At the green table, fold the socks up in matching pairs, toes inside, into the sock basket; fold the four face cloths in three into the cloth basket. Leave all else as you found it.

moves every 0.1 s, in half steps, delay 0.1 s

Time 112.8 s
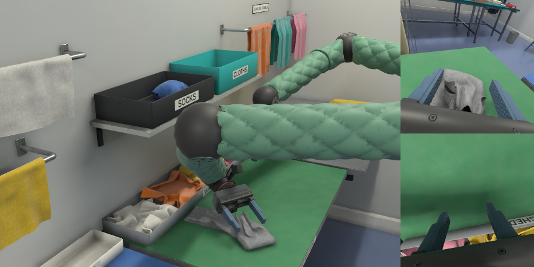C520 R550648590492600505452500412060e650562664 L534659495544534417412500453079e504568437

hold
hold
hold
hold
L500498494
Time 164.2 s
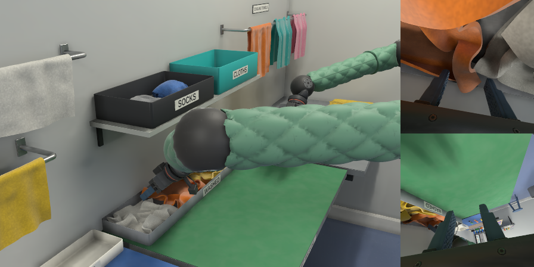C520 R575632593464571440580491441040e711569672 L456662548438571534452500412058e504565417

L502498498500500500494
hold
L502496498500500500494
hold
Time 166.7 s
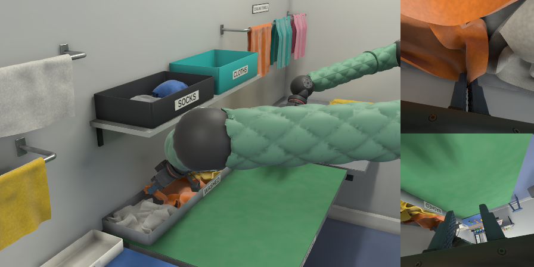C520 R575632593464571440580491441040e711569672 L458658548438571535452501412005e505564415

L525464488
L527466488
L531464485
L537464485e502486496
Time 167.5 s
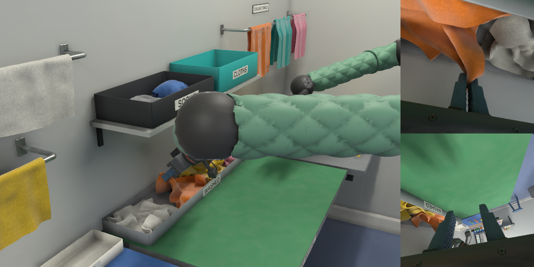C520 R575632593464571440580491441040e710568672 L472644542438571535452501412005e506555407

L545466482e503486494
L547464482498500500500e504480496
L549460484498500496500e504480498
L553454484498500494500e504478498
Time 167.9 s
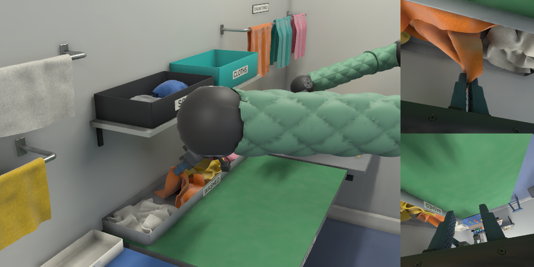C520 R575632593464571440580491441040e711569672 L482638539438571534452500412005e507552403

L557452481495500492500e506470496
L558454479495500490500e506472496
L559452481495500490500e506472496
L559450483495500492500e504472500
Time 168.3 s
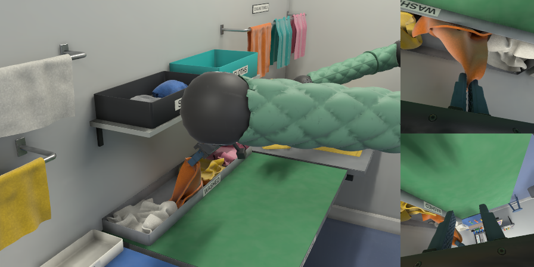C520 R575632593464571440580491441040e711570672 L493628536442575532452500412005e509545400

L561452481495500490500e506474500
L561450483495500490500e506472500
L561450483493500489500e506468502
L561446485493500487500e506468503
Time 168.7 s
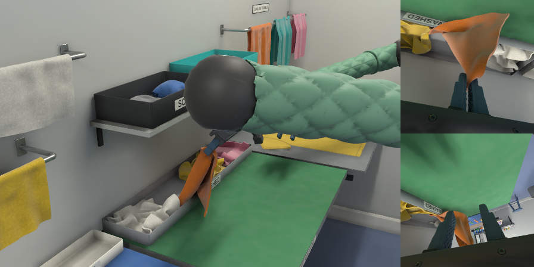C520 R575632593464571440580491441040e710569672 L506618532447580529452500412005e511539398

L559444489491500483500e507462509
L562438493486500475500e507458517
L560434497484500471500e506458522
L560432499483500467500e506460526
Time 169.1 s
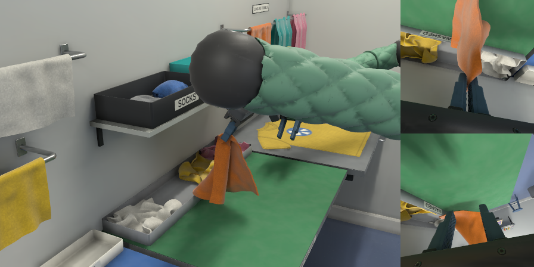C520 R575632593464571440580491441040e710569672 L519606531459589522452500412005e513530398

L562430499483500467500
L562432497481500467500
L562430499481500467500
L558434499483500469500
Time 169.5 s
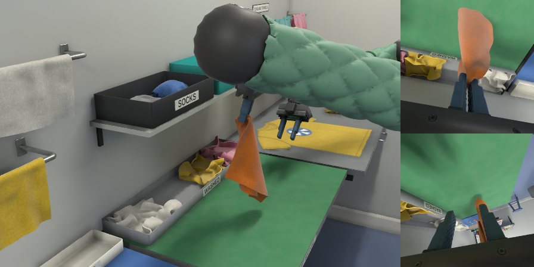C520 R575632593464571440580491441040e710569672 L531593531481598510452500412005e514521402

L536458499490500481500
L516482497
Le499500508
hold
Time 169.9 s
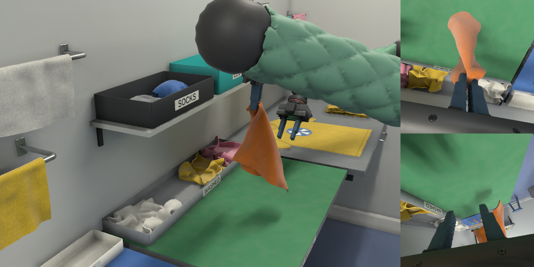C520 R575632593464571440580491441040e710569672 L538586531492600504452500412005e515518405

hold
hold
hold
hold
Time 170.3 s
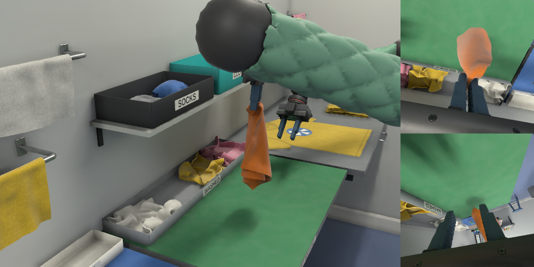C520 R575632593464571440580491441040e710569672 L538586531492600504452500412005e515517405

hold
hold
hold
hold
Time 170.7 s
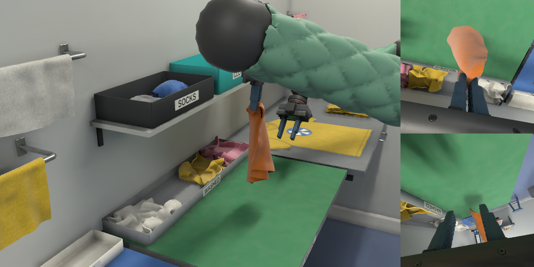C520 R575632593464571440580491441040e710569672 L538586531492600504452500412005e515517405

hold
hold
hold
hold
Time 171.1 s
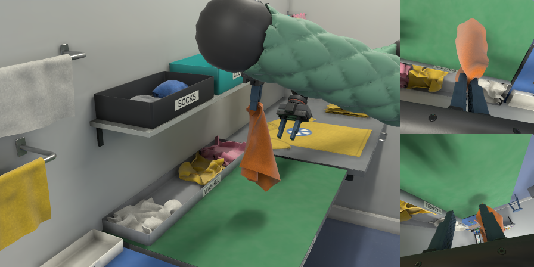C520 R575632593464571440580491441040e710569672 L538586531492600504452500412005e515517405

hold
hold
hold
hold
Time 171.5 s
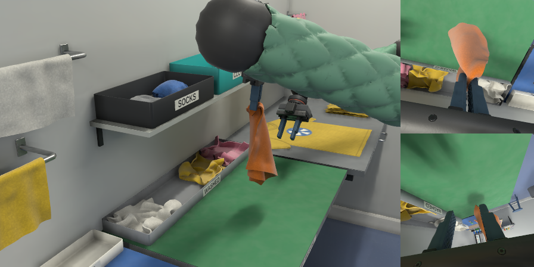C520 R575632593464571440580491441040e710569672 L538586531492600504452500412005e515517405

hold
hold
hold
hold
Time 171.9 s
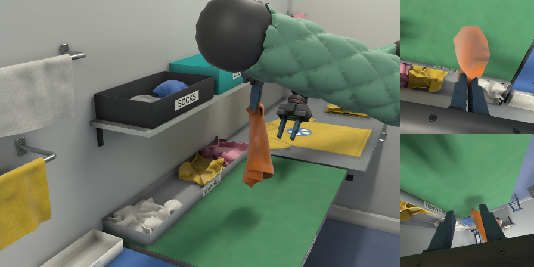C520 R575632593464571440580491441040e710569672 L538586531492600504452500412005e515517405

hold
hold
hold
hold
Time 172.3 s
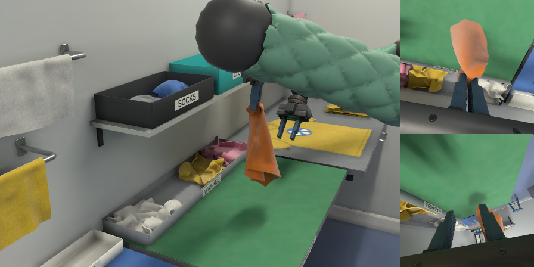C520 R575632593464571440580491441040e710569672 L538586531492600504452500412005e515517405

hold
hold
hold
hold
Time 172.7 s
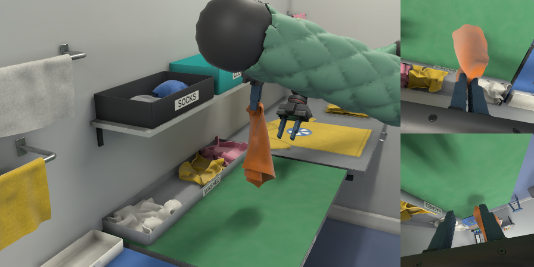C520 R575632593464571440580491441040e710569672 L538586531492600504452500412005e515517405

hold
hold
hold
hold
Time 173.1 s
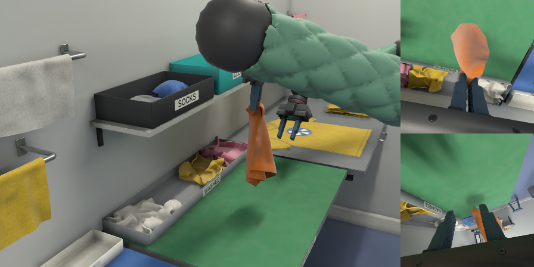C520 R575632593464571440580491441040e710569672 L538586531492600504452500412005e515517405

hold
hold
hold
hold
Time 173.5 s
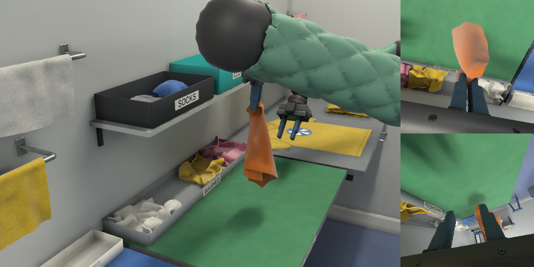C520 R575632593464571440580491441040e710569672 L538586531492600504452500412005e515517405

hold
R500498494496498502540 L502498498506512500500
R499498490495498506540 L502496498510526503500
R499498488495498506540 L502496496514532505500
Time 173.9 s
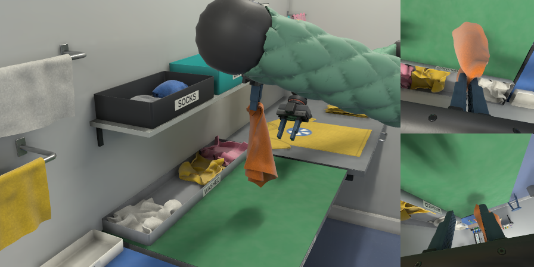C520 R575632593463569438580490441040e710570672 L538586531492599507447502415005e515518404

R499496488495498506540 L502496496514532505500
R497500490495498506528 L502496496514532503500
R497500490495498506500 L502496498514532503500e498524476
R499500490495498506500 L504498498514532503500
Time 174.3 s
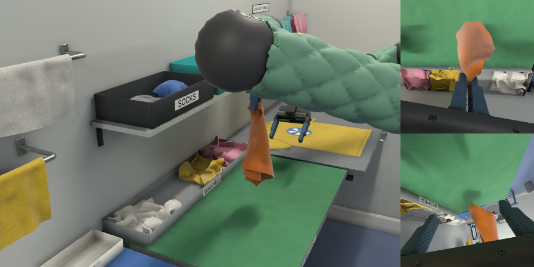C520 R574633591461565435582492443099e711572672 L538585531492598519429508430005e515523398

R499498490493498507500 L504496496514532505500
R499498490493496507500 L504496496514532505500
R499498488495496506500 L504494496514532505500
R499500488495498506500 L504496496514534503500
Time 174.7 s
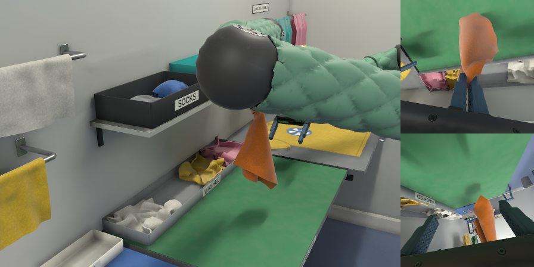C520 R573633590459560431583493445099e712574672 L538585531495595530414511450005e515528391

R497498488495498506500 L504496496514534503500
R499498490495498506500 L504496496514532503500e502526476
R499498490495498506500 L506496496514532505500
R499498490493498507500 L506494496514532505500
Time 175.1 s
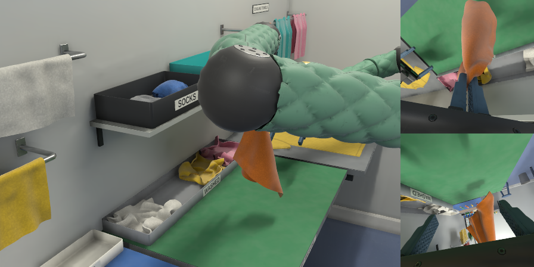C520 R573633588458555428584495447099e712576671 L539585530501592540405513473005e516534385

R499498490495498506500 L506496496514532505500
R499500488495498506500 L504496496514532503500
R497498488495498506500 L504496496514532503500
R497498488493498507500 L506494496514532503500
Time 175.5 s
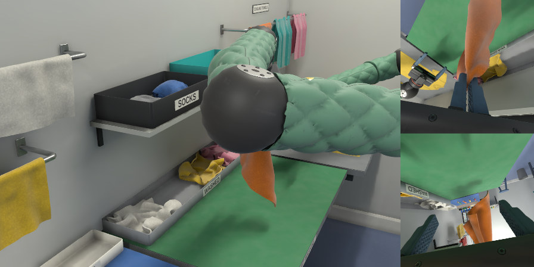C520 R573633586457550425585496448099e712578671 L540584530508587548401511497005e517539379

R499498490495498506500 L506494496514532505500
R499500490495498506500 L505496494514532505500e501528488
R499498490495496506500 L507496493514532503500
R499498490495496506500 L507496493514532503500
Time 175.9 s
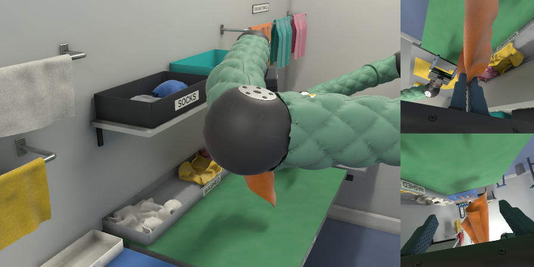C520 R572634584456545422586498450099e712581671 L541584529517582554402507520005e517545375

R499498490493498507500 L505494494514532505500
R499498490493498507500e488514499 L505494494514532505500
R499500490495498506500 L507494493512530503500
L506496496508520501500
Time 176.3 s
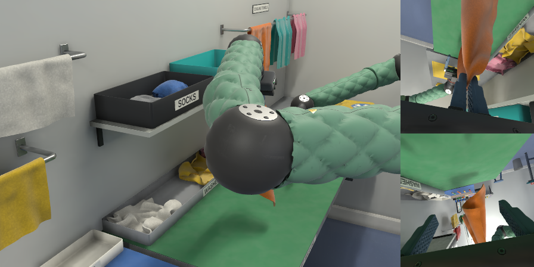C520 R572634583455539419587500452099e712583671 L542583529528578557410502543005e518551372

L502498498504508502500
hold
hold
hold
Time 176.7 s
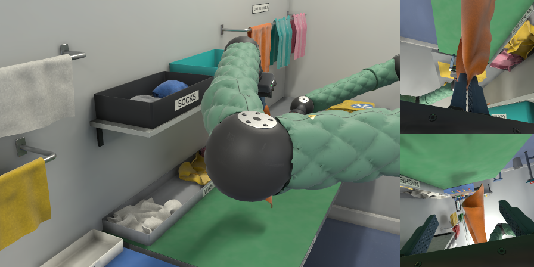C520 R571634582455538419588501452099e711584671 L542583528531576557412500548005e518553372

hold
hold
hold
hold
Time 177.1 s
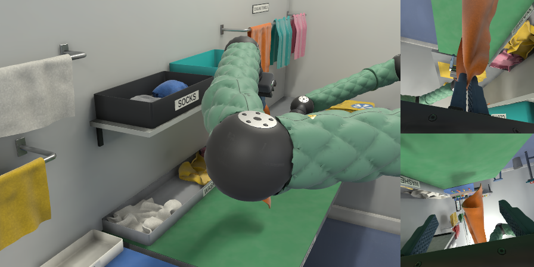C520 R571634582455538419588500452099e711584671 L542583528531576557412500548005e518553372

hold
hold
hold
hold
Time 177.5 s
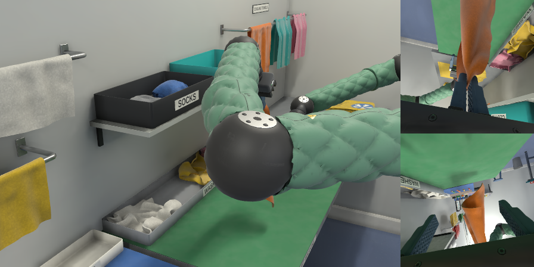C520 R571634582455538419588500452099e711584671 L542583528531576557412500548005e518553372

hold
hold
hold
hold
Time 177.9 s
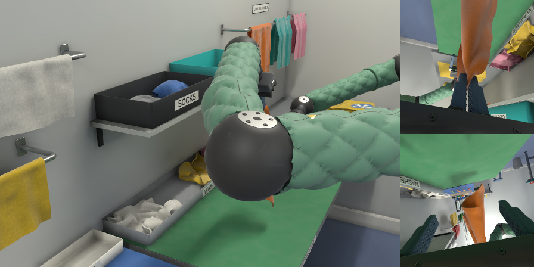C520 R571634582455538419588500452099e711584671 L542583528531576557412500548005e518553372

hold
hold
hold
hold
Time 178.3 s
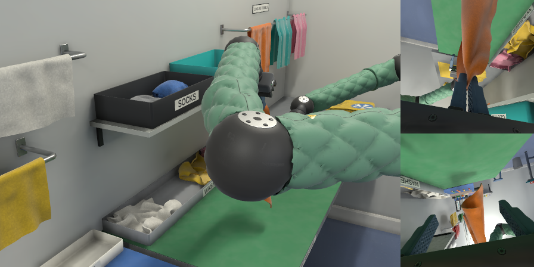C520 R571634582455538419588500452099e711584671 L542583528531576557412500548005e518553372

hold
hold
hold
hold
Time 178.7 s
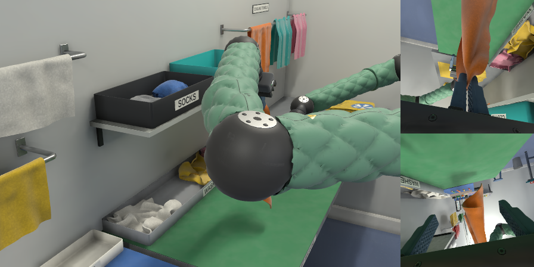C520 R571634582455538419588500452099e711584671 L542583528531576557412500548005e518553372

hold
hold
hold
hold
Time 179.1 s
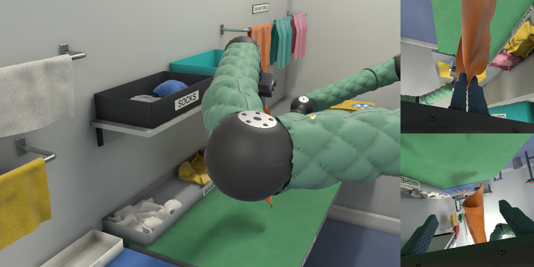C520 R571634582455538419588500452099e711584671 L542583528531576557412500548005e518553372

hold
hold
hold
hold
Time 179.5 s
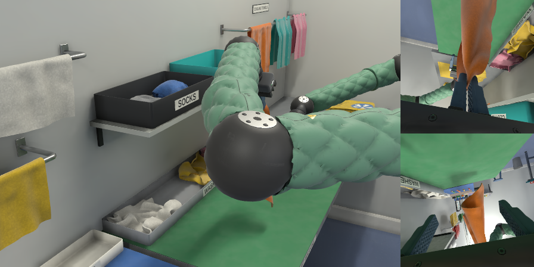C520 R571634582455538419588500452099e711584671 L542583528531576557412500548005e518553372

hold
hold
R495494488498502502494 L500496500500488500500e500490502
R490492481496506502500 L500498502500474500500
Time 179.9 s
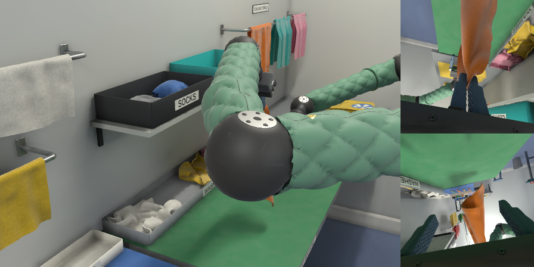C520 R571634582455538419587501451099e711584671 L542583529530576557412500547005e518553372

R488492479496508502500 L500498502500468500500
R486492479496508502494 L498496502500468500500
R486492479496508504500 L496496500500466500500
R486492479496508504494 L498498500500466500500
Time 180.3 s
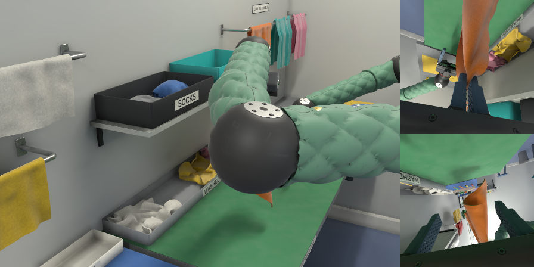C520 R568633578450534420585500447087e709586671 L541583530517576562403500526005e519550370

R486492479498508502500 L498498502500466500500e498482506
R486492479498508502494 L498498502500466502500
R486492479496508504500 L496496500500466502500
R486494479496510504494 L498498500500466500500
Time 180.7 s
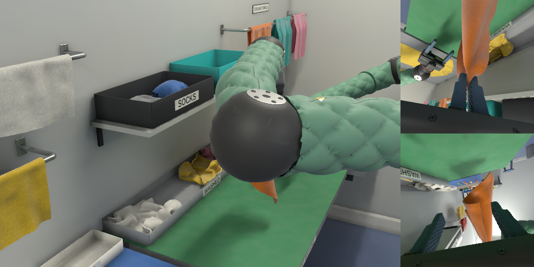C520 R565632574445531423582501442075e707587671 L540583530501577564400500501005e519546370

R486494479496510502500e476506500 L498496500500466500500
R488492479496508502494e474502500 L498498500500468500500
R488492479496508502500 L498498500500466500500
R486492479498508504494 L498498500500466500500
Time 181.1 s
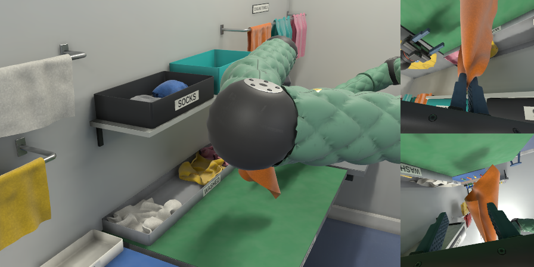C520 R562631570439528426578501437063e704588671 L539583531486577563402500478005e519543373

R486492479498508504500 L498496500500466500500e489482533
R486492479496508502494 L498496500500466500500
R488492479496508502500 L498496498500466502500
R488494479496508502494 L500498498500468502500
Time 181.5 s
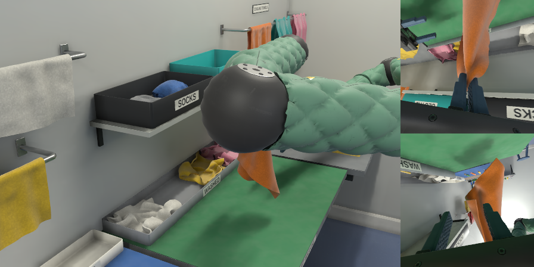C520 R559630566435525429574501433051e700588671 L539583531471577557411500455005e517539379

R488492479496508502500 L500498498500468500500
R486492479498508504500 L498498496500466500500
R486492479498508504500 L498498496500466500500e488484545
R486492479496508502500 L500498496500466500500
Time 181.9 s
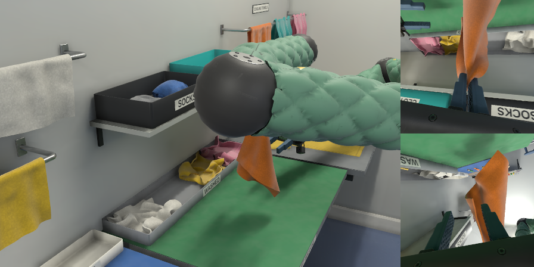C520 R556629562430522432570501428045e695589671 L538583531458576549424500435005e514536387

R488494479496508502500 L500496498500466500500
R488492479496508502500 L500498498500466500500
R486492477496508502500 L500498496500466500500e490484549
R488492479498508502500 L500498494500470500500
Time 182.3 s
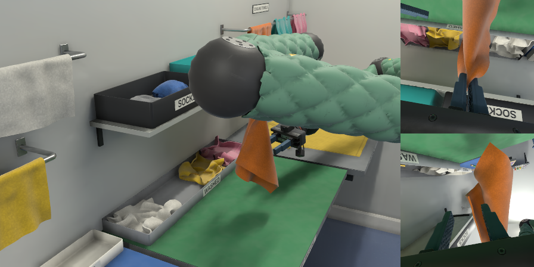C520 R553628558426519435566500425045e690588670 L538583531448576538442500418005e512532396

R493494487500506502500 L502496496500480500500
hold
hold
R502496496
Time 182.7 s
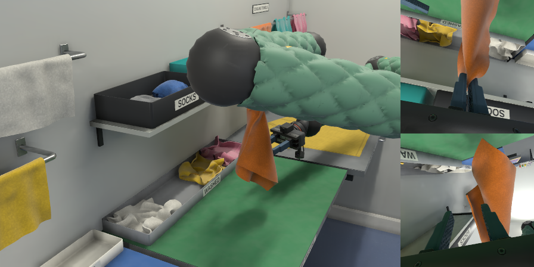C520 R552628556424518438563500422045e686587670 L538583531444576531452500412005e512530402

hold
hold
hold
hold
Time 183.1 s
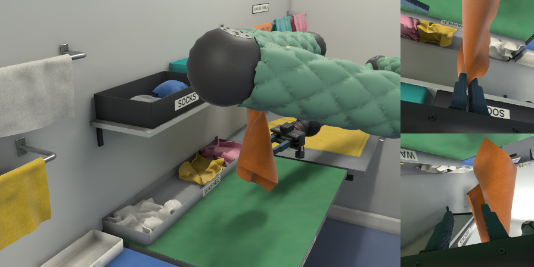C520 R552628556424518438563500422045e686586670 L538583531444576531452500412005e512530402

hold
hold
hold
hold
hold
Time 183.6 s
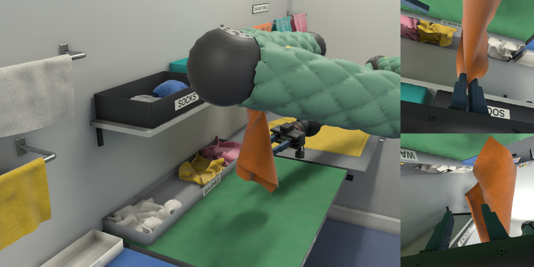C520 R552628556424518438563500422045e686586670 L538583531444576531452500412005e512530402

hold
hold
hold
hold
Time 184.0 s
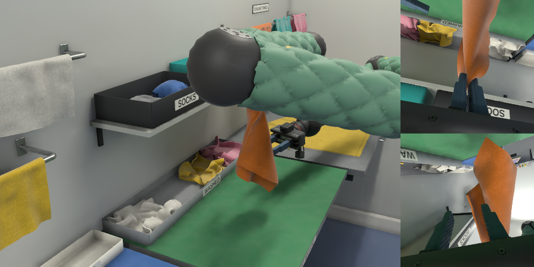C520 R552628556424518438563500422045e686586670 L538583531444576531452500412005e512530402

hold
hold
hold
hold
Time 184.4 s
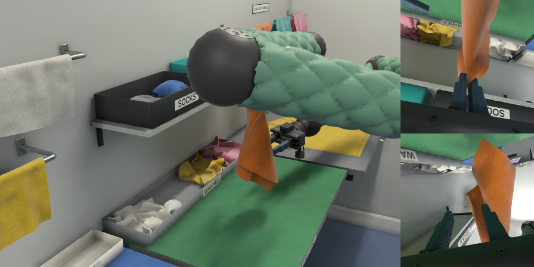C520 R552628556424518438563500422045e686586670 L538583531444576531452500412005e512530402

hold
hold
R487498487498502502494
R474498476
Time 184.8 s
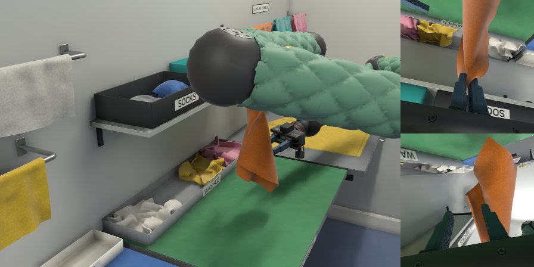C520 R551628556424517438563500422045e686586670 L538583531444576531452500412005e512530402

R467500469498502502500
R467498469498504504500
R472500472498504502494
R474498474e455518488
